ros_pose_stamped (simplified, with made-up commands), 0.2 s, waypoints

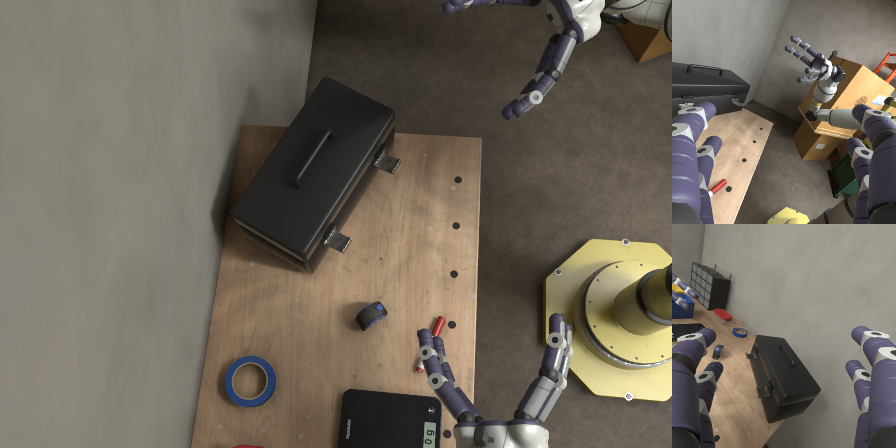R 694 -148 419, 75 65 -9, 63 -67 40, 202, tips 29 -117 235, 29 116 235, -29 116 235, -29 -116 235. L 608 365 330, 17 -98 -11, -88 -20 43, 202, tips 29 117 235, 29 -117 234, -29 -117 234, -29 117 234. Camera 766 571 1492, 13 -30 -95, -98 -19 -7
right_pose: {position: {x: 0.6936, y: -0.1476, z: 0.4186}, orientation: {x: -0.624, y: -0.395, z: -0.666, w: 0.103}}
right_gripper: {position: 0.2017}
right_thumb: {thumb_x: 0.0295, thumb_y: -0.1166, thumb_z: 0.2347}
right_index: {index_x: 0.0295, index_y: 0.1163, index_z: 0.2347}
right_middle: {middle_x: -0.0295, middle_y: 0.1163, middle_z: 0.2347}
right_ring: {ring_x: -0.0295, ring_y: -0.1163, ring_z: 0.2347}
left_pose: {position: {x: 0.6078, y: 0.3647, z: 0.3301}, orientation: {x: 0.662, y: -0.343, z: 0.404, w: 0.531}}
left_gripper: {position: 0.2017}
left_thumb: {thumb_x: 0.0295, thumb_y: 0.1169, thumb_z: 0.2345}
left_index: {index_x: 0.0295, index_y: -0.1169, index_z: 0.2345}
left_middle: {middle_x: -0.0295, middle_y: -0.1169, middle_z: 0.2345}
left_ring: {ring_x: -0.0295, ring_y: 0.1169, ring_z: 0.2345}

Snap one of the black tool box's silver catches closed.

right_thumb: {thumb_x: 0.0295, thumb_y: -0.1156, thumb_z: 0.2347}
right_index: {index_x: 0.0295, index_y: 0.1153, index_z: 0.2347}
right_middle: {middle_x: -0.0295, middle_y: 0.1153, middle_z: 0.2347}
right_ring: {ring_x: -0.0295, ring_y: -0.1153, ring_z: 0.2347}
